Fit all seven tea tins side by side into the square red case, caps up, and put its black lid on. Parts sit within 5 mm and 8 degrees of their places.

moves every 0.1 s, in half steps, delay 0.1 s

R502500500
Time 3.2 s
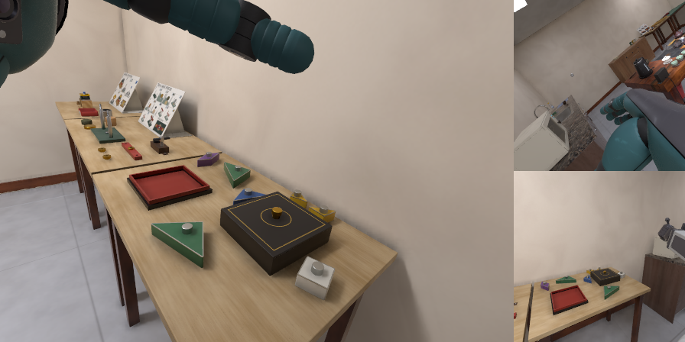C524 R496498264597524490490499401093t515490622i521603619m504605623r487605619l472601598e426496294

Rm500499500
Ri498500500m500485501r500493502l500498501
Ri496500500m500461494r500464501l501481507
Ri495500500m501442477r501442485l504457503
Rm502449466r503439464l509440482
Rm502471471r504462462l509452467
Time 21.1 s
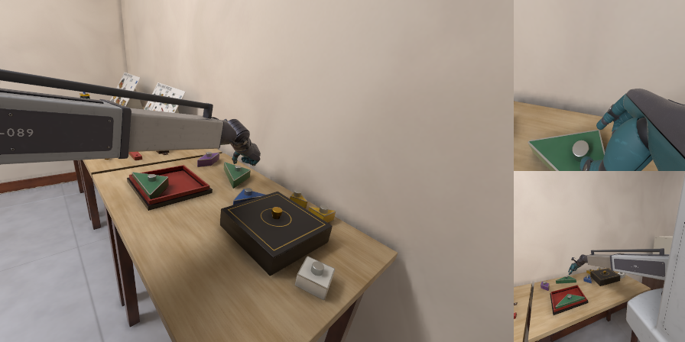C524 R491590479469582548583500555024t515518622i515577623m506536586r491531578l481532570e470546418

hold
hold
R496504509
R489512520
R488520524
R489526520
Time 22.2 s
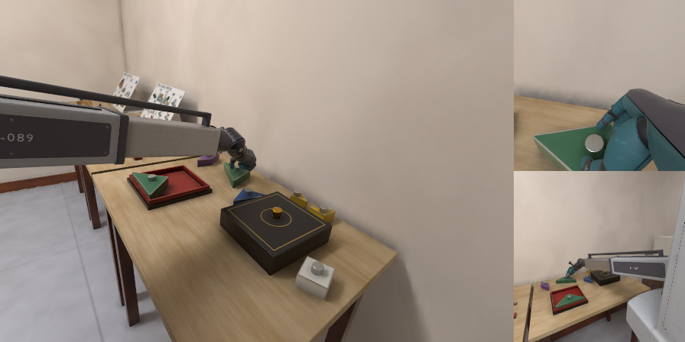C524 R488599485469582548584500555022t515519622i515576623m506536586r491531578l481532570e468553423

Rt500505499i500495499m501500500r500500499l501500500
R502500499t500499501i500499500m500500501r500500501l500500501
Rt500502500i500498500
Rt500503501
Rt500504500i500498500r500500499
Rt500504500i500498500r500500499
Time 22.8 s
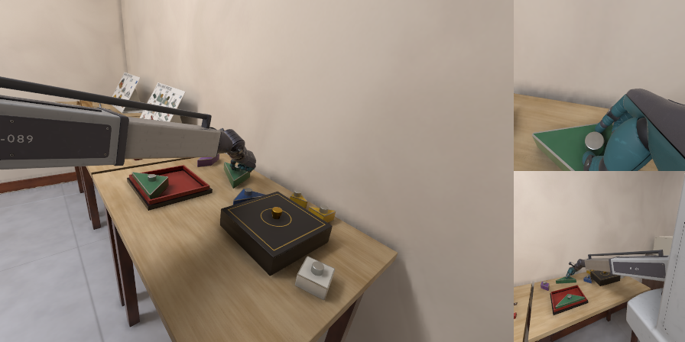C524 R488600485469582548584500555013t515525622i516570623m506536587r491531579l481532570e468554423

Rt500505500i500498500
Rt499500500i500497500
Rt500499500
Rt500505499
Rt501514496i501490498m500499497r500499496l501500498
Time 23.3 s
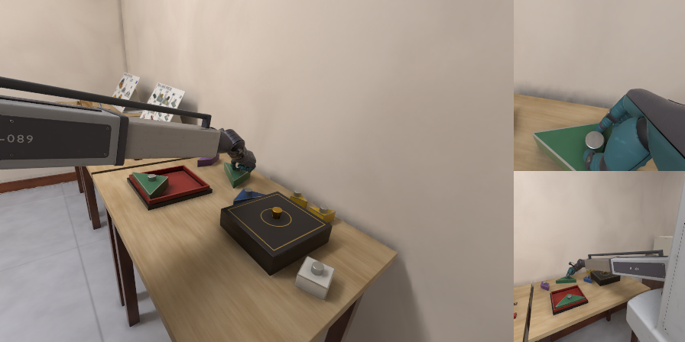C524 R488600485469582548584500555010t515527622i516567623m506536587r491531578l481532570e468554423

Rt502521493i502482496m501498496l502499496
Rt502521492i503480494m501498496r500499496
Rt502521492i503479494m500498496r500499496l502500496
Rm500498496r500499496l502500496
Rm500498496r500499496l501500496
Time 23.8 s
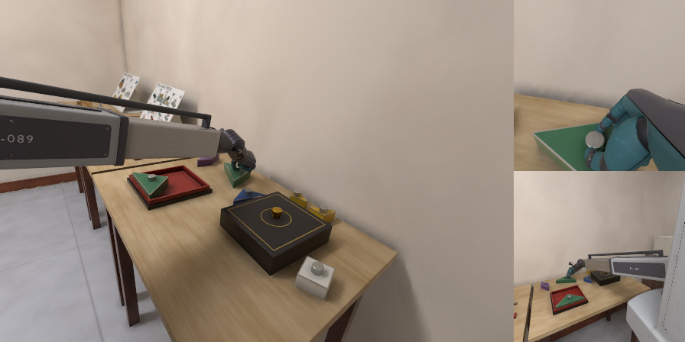C524 R488600485469582548584500555005t515530622i515566622m507534582r491530574l483531565e468554423

Rm500499496r500499496l501499496
Rm500499496r500499496l500499496
R500496498m500499496r500499496
R500484498m500499496r500499496l500500498
R495470497500502500500m500499496r500500496l501501498
R480452491500510500500
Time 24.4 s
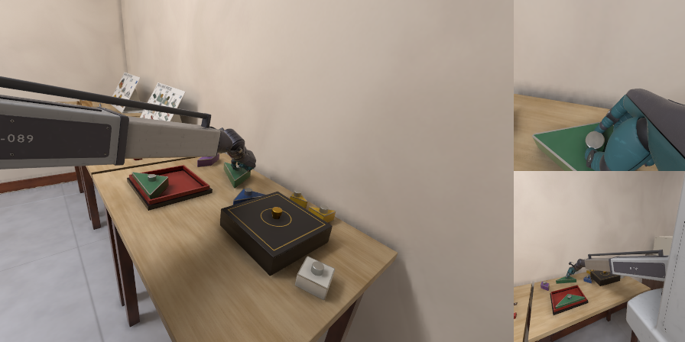C524 R487599485469582548584500555004t514530622i515566622m507532575r492528568l483530559e467553423

R462440485500520502500t504521492m500500497r500500497
R445446479500526502500
R434458476500532500500
R428472475500534500500m500501498r500501498
R426480474500536500500
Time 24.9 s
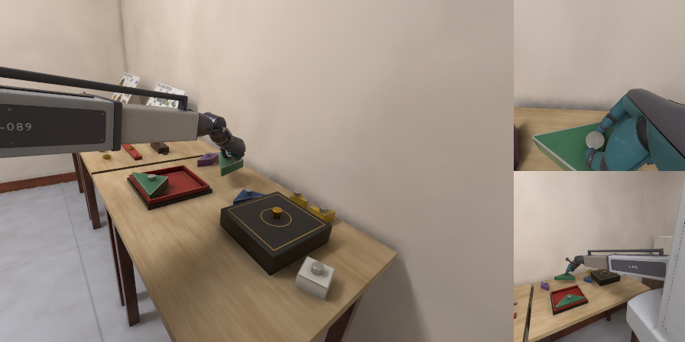C524 R476586481479582553593500537004t514530622i515566622m507531571r492528565l484531557e450542420

R429488477500536500500
R429492477500534502500
R427494477500534502500
R429496477500534500500
R427498477498536500500
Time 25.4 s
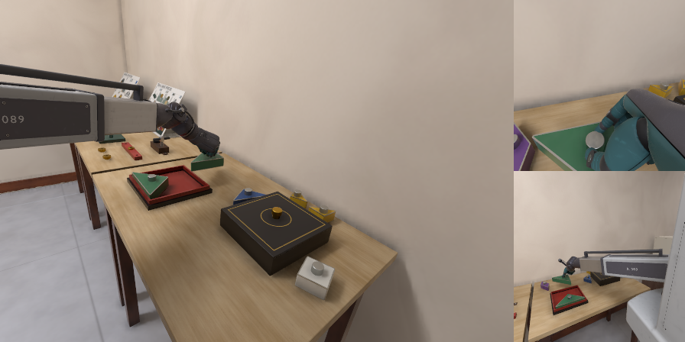C524 R457582474497582557600500505004t514530622i515566622m507532570r492529565l484531556e422539418

R429500477498536501500
R429500477500536502500
R429500477500534500500
R429500477498534500500
R429502479498534501500
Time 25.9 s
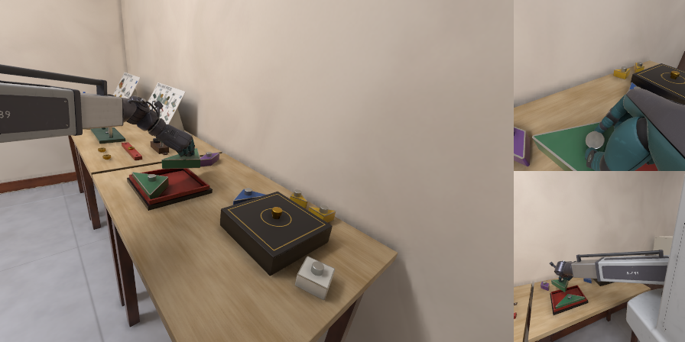C524 R438582467517582555596500471004t514530622i515566622m507532570r492529565l484531556e398538420

R433502480500534502500
R437500481498532501500
R448500486498526501500
R462502489500520502500
R481502493
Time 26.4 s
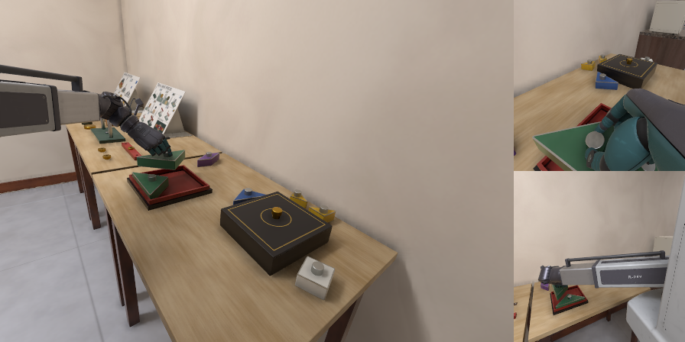C524 R420582462532582547583499444004t514530622i515566622m507532570r492529565l484531556e379538426

hold
R502500499498502501500
hold
R502498500
hold
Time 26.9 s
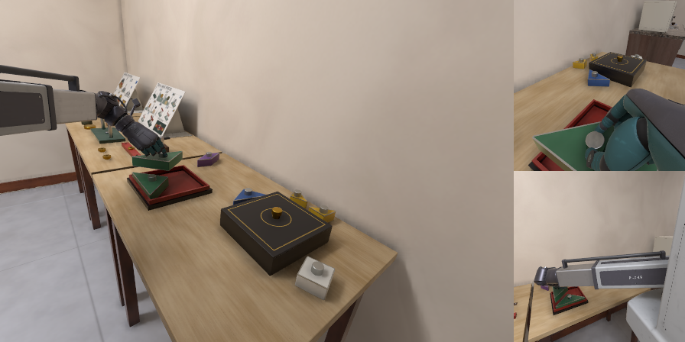C524 R418582461534582545580499440004t514530622i515566622m507532570r492529565l484531556e377539428

hold
R502500499
R504506501502500500500
R504508501
R504508501502502500500
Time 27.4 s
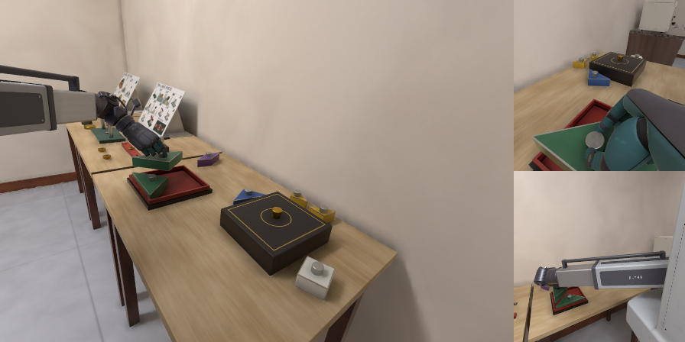C524 R418583461534582545580500440004t514530622i515566622m507532570r492529565l484531556e377539428

R504508501504502501500t505521492i503480495r500500498l500500501
R506508501
R504508501502502500500
R504510501
R502510500
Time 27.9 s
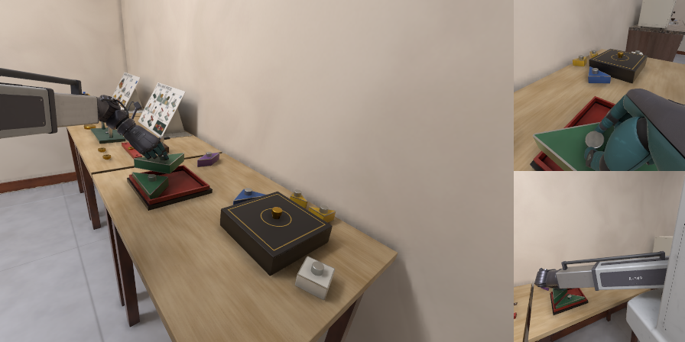C524 R418586462535581547579501439004t515530622i515566623m507532570r492529564l483531557e377541428

R502508500
R502508499
R502508499
R502508499
R503508497502496500500
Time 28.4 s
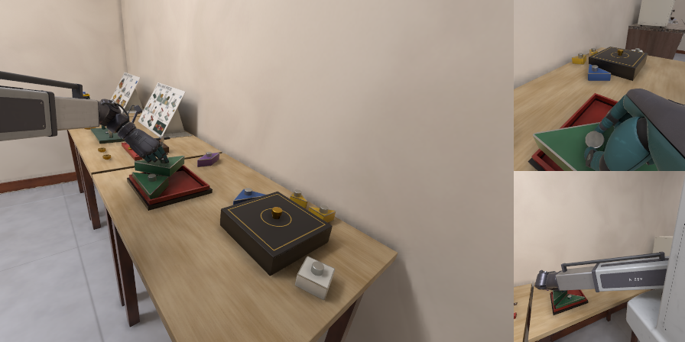C524 R418589462535581547579501439004t515530622i515566623m507532570r492529564l483531557e377544429

R503508495
R503508497500496502500
R502508499
R502508499500498500500
R500508498
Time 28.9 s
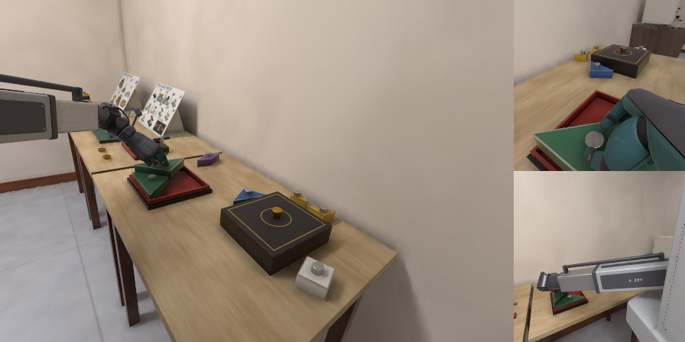C524 R419591462533581548581502441004t515530622i515566623m507532570r492529564l483531557e378546427

R500508498
R500508500
R498508500
R498506500t502521492i503479494
R498506500
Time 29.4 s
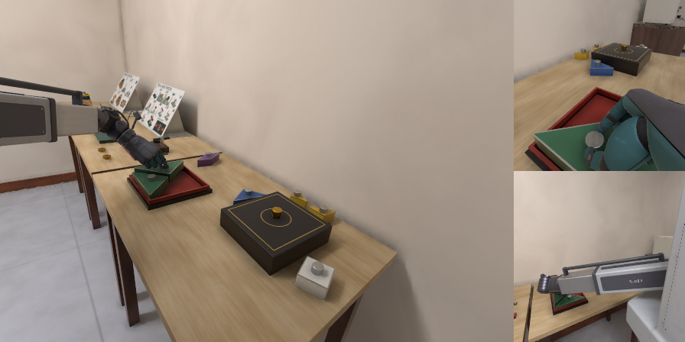C524 R418594462533581548581502442004t515530622i515566623m507532570r492529564l483531557e377549427

R496508499
R496508499
R498508500
R500508500
R502506500
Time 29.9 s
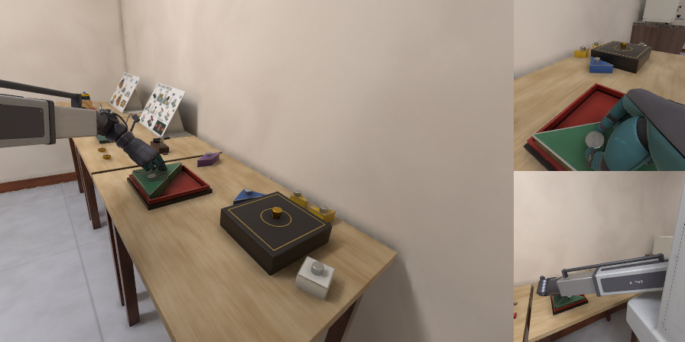C524 R417597462533581548581502442004t514530622i515566623m507532570r492529564l483531557e376551427

hold
hold
R502498499
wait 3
R502500500t502513496i502488497
Rt500502500i500498500r500500499l500500501
Rt500499500i500501500r500500501l501500500
Rr499500500l501500500
Rt500499500r500500499l501500500
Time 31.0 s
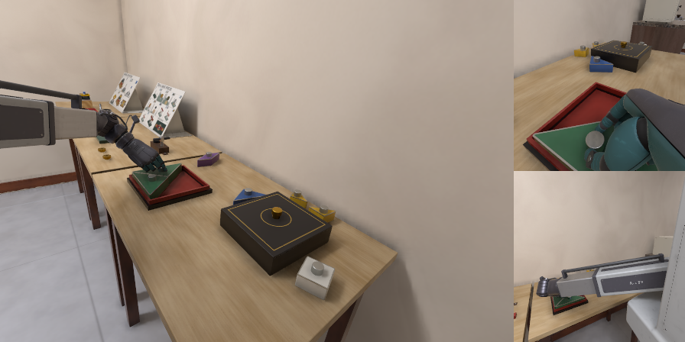C524 R416597462533581548581502442007t514529622i515568623m507532570r492529565l483531557e376551427

Rt500499500i500501500r500500499l499500500
Rt500496500i500503500l499500500
Rt501493500i500507500m500500503r499501504l499501504
Ri500506500m500502511r499501506l501499507
Ri500503500m500501508l500500507
R504494499t500499500i500499500m500500508r500500506l500501509
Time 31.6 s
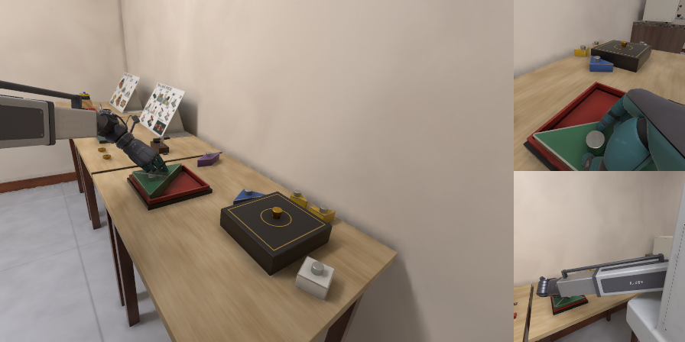C524 R416597462533581548581502442017t515522622i515575623m507533576r492529569l483531561e376551427

R507480497m499501506r500500505
R515466495500494500500t500496500i500502500r500501504l500501506
R533454489500482500500r500501503
R549454483500472500500t500497500m500501503l500501502
R558468481500466500500m500501502r500501501l500501502
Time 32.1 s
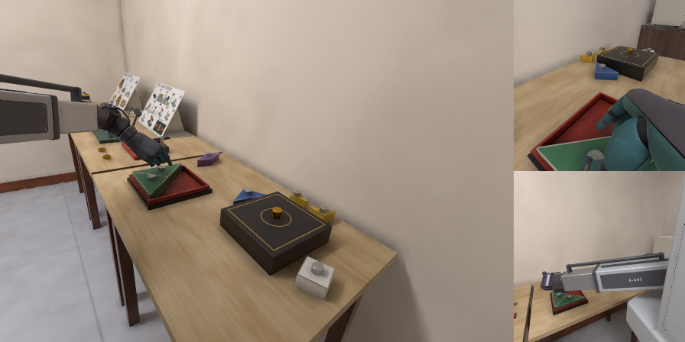C524 R421589460528581551586502449022t515518622i515576623m506534584r492531577l482532569e380545423

R564484480500464500500m500501502
R567494479500464498500m500502501
R565498478500464498500m500501501
R565500478500462500500m500501501
R566502481500462500500
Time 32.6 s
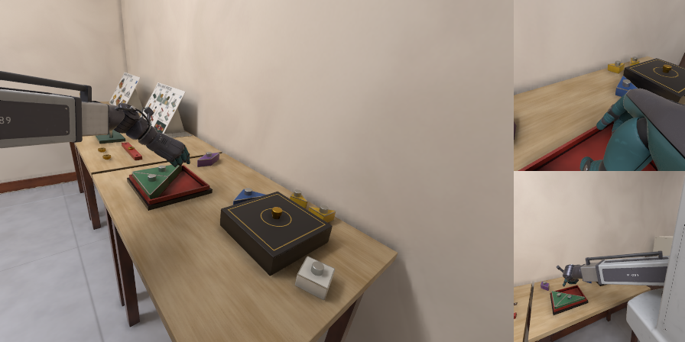C524 R437586455509582557598501482024t515518622i515577623m506536586r492531578l482532570e398541406

R566502481500464500500
R566500481500464500500
R569500479500462498500
R567500479500462498500
R566500481500464500500
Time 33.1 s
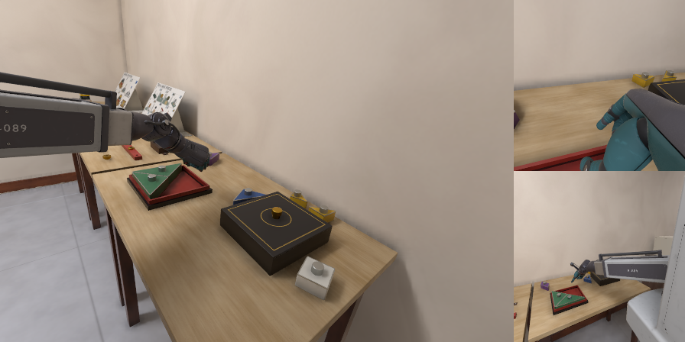C524 R454586450489582556598501518024t515518622i515577623m506536587r492531578l482532570e420541393

R568500481500464500500
R568500481500462498500
R566500481500464498500
R566500483500464500500
R566500483500462500500
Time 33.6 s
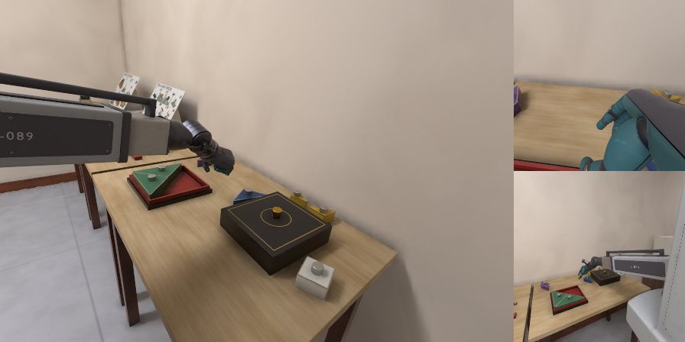C524 R471586445471583548587501550024t515518622i515577623m506536587r492531578l482532570e446541385

R566500483500462498500
R564500482500462498500
R564502482500462498500
R566502483500462498500
R566504483498462500500
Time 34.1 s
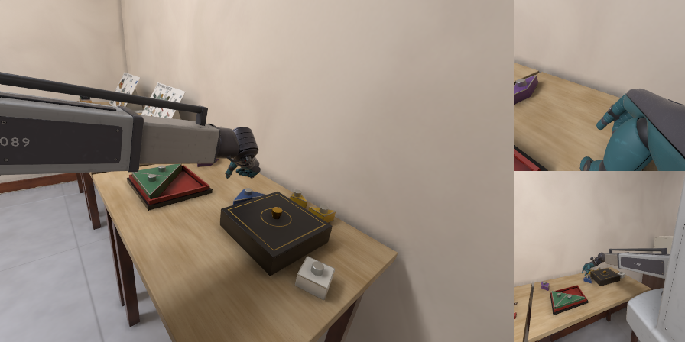C524 R488587440456583535563500578024t515518622i515577623m506536587r492531578l482532570e473542383

R561506484498464500500
R561508486500464500500
R557510487500468500500
R544514488500476500500
R529514490500484500500
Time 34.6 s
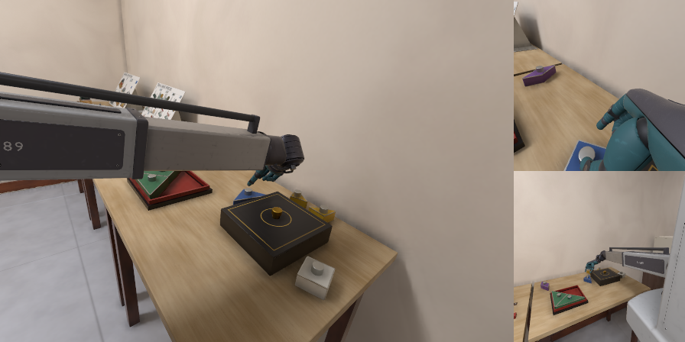C524 R504589436448583519534500594024t515518622i515577623m506536587r492531578l482532570e501544385

R515508495500492500500
hold
hold
hold
hold
R489504502
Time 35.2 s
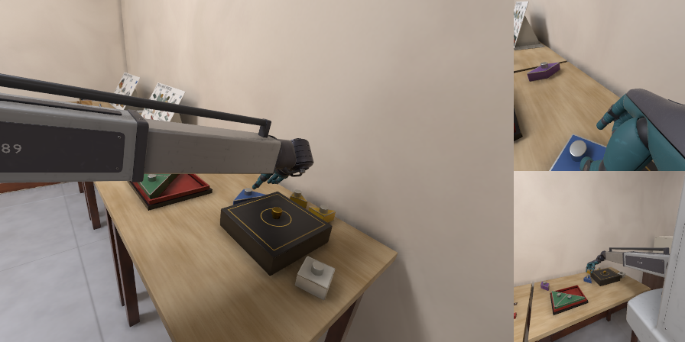C524 R506591435447583516529500596024t515518622i515577623m506536587r492531578l482532570e508546386

R476512505
R472520506
R476524507
R485526505
R494526501t500502500i500499500
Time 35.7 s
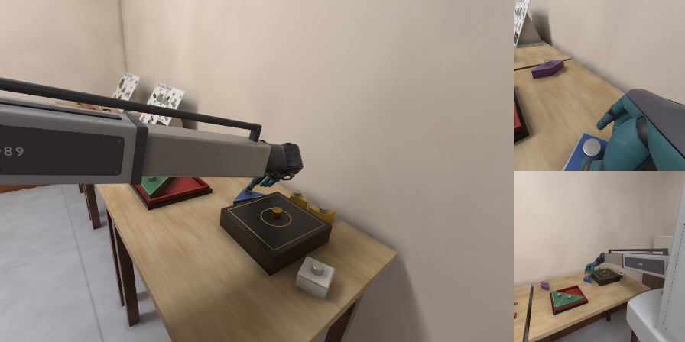C524 R500595436447583516529500596024t515518622i515577623m506536587r492531578l482532570e503549387

R499522498i500498500
R500514498t501508499i501492500m500499498r500499498l501500499
R502506499t500502500i500498500m500500501r499500500l501500500
Rt500505499i500496500m500500499r500500499
Rt500510498i500491499m500499496r500499496l501499497
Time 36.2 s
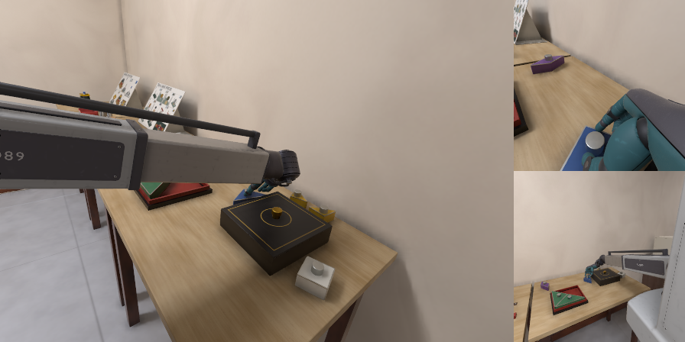C524 R500600436447583516529500596017t515523622i516572623m506536586r491531578l482532570e502553387

Rt500501500i499498500m500501500r500500501l500500501
Rt500502501i500498500m500501502r500500501
Rt500500501
Rt501509498i501491499m500499498r500500497l501500498
Rt501516495i502483497m500498496r500499496l502499496
Rt501517494i502482496m500498496r500499496
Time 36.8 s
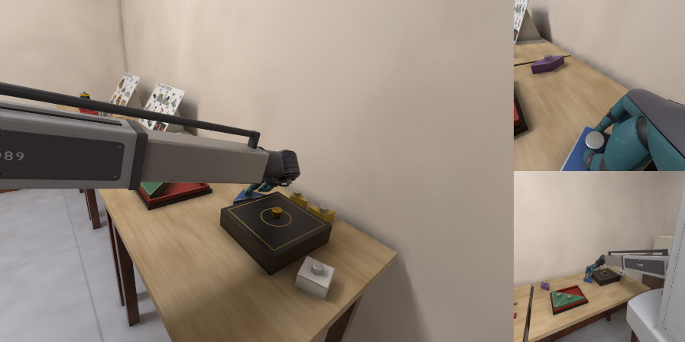C524 R500600436447583516529500596009t515528622i516567623m506536586r492531578l482532570e502553387

Rt502519494i503482495m500498496r500499496l502499496
Rm500498496r500499496l502499496
Rm500499496r500499496l501499496
Rm500499496r500499496l501499496
R500496500i502482495m500499496r500499496
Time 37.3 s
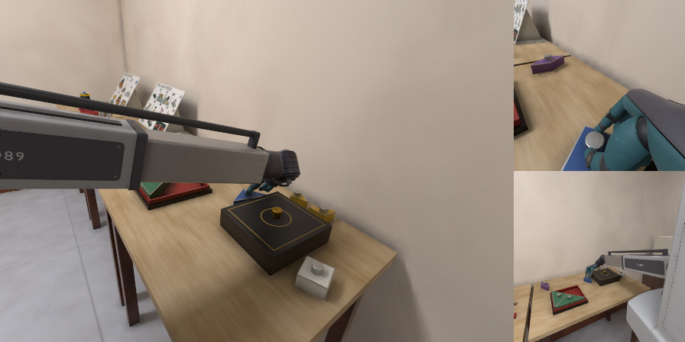C524 R500600436447583516529500596005t515530622i516565623m506533579r492530572l484530563e502553387

R498484500500502500500m500499496r500499496l501500498
R494468501500508500500m501499496r500499496
R485460501500520500500m501499496r500499496l500501499
R477460501500528500500
R473466502500534500500m500500497r500500497l500501499
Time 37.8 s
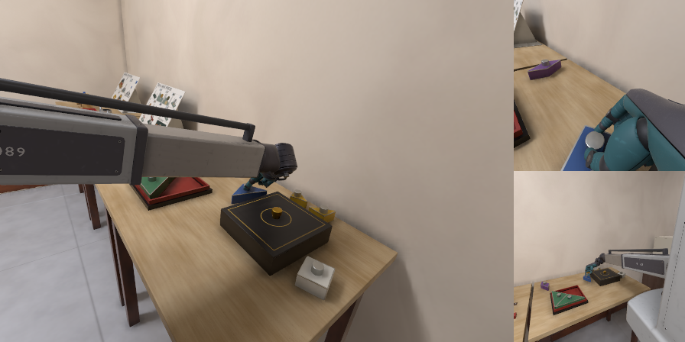C524 R498594437448583520536500593004t515530622i516565623m507532574r492528568l484530559e497548386

R470472503502538500500
R469478503502538500500
R469482503500538500500m500501499r500501498l500501499
R468486505500538500500
R469488503500538500500
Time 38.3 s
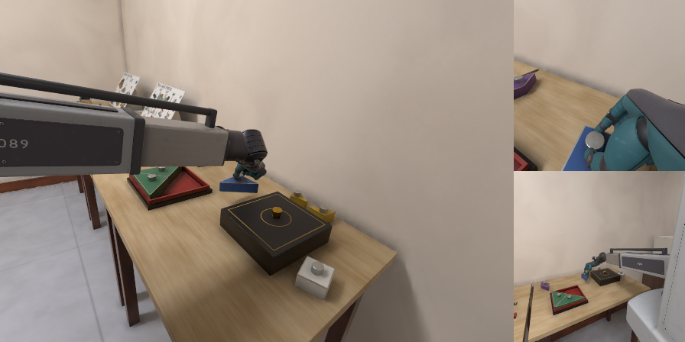C524 R490587439458583536566500575004t515530622i516565623m507532571r492528565l483531557e476542381

R468490505500538500500
R468492505500538500500
R468494505500538500500
R468494505500538500500
R468494505500538500500
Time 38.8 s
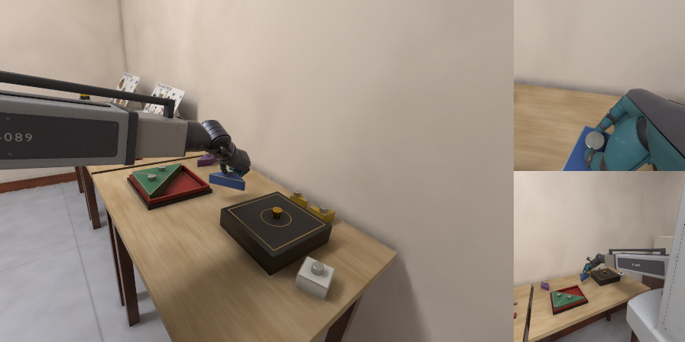C524 R482585440473583548587500550005t515530622i516565623m507533570r492529564l483531556e455540382

R468494507500538500500
R468496507500538500500
R468498507500538502500
R468498507500538502500
R470498507500538500500
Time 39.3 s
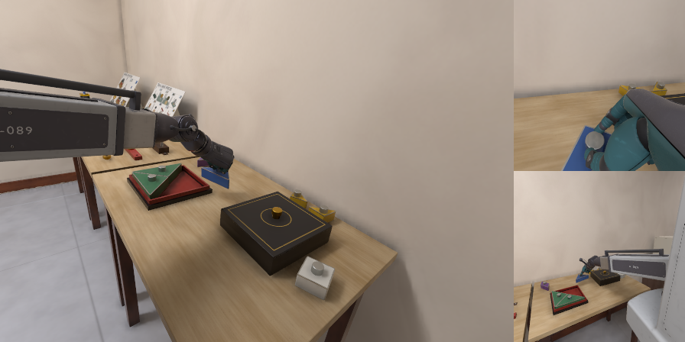C524 R472583443493583555599500512005t515530622i516565623m507533570r492529564l483531556e436538388

R470498507500540500500
R470498507500540502500
R468498507500540502500
R467500509500538502500
R469502509498538501500
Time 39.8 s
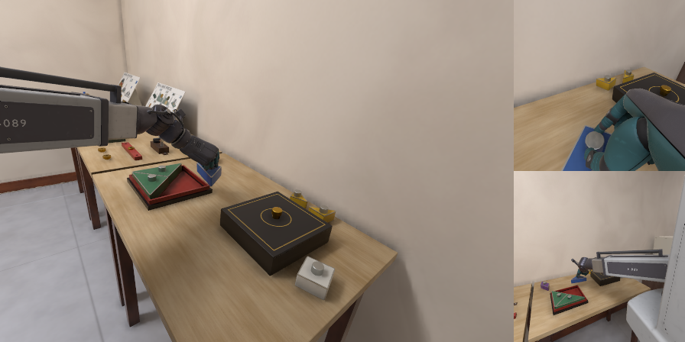C524 R464582445514583554597500475005t515530622i516565623m507533570r492529564l483531556e420538399

R469502509498538501500
R469502509500538502500t504518494r499500498
R469502509500540502500
R469502509498538501500
R471502510498536501500
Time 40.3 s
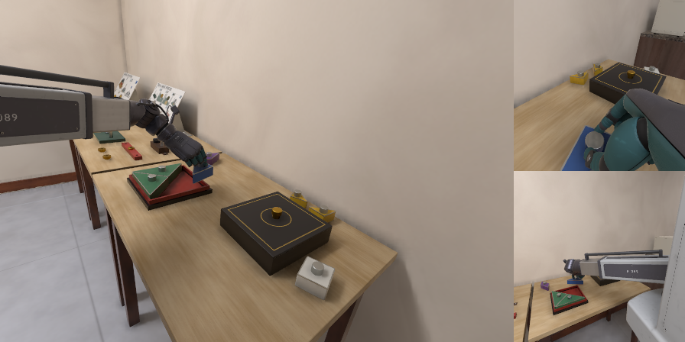C524 R456582447531583547584500446005t516529622i516565623m507533570r492529564l483531556e409538414

R478502507500530502500
R485502505499522504500
R494502501
R500502500498504501500
hold
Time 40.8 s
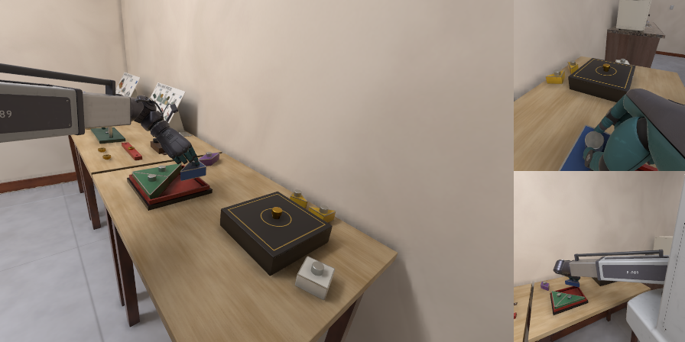C524 R450582448542583537566500425005t516529622i516565623m507533570r492529564l483531556e404538424

hold
hold
R502504499500498502500
R504508499
R504510499500496502500t501519494
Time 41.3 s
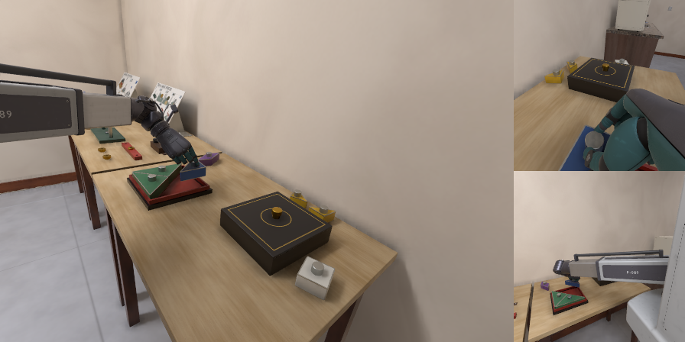C524 R450583448542584536566499425005t516529622i516565623m507533570r492529564l483531556e404539425

R502510500
R502510499500496500500
R504510499
R504510499500498502500
R502510499
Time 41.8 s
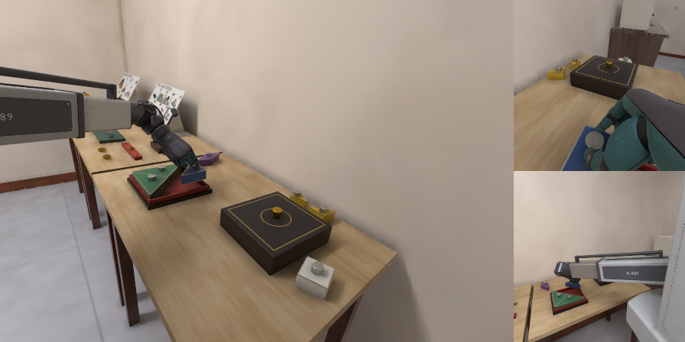C524 R450586448540584537568500427005t515530622i516565623m507533570r492529564l483531556e404541424

R502508499
R502508500
R502510500
R502510499
R502510499
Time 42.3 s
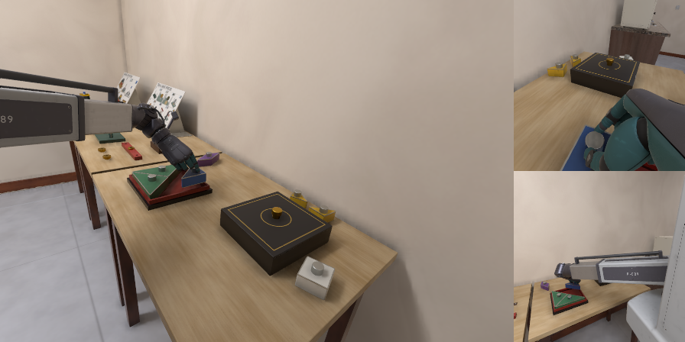C524 R450589449539584537568500427005t515530622i516565623m507533570r492529564l483531556e404543424

R502510499
R502510499
R502510499
R502510499
R502508499
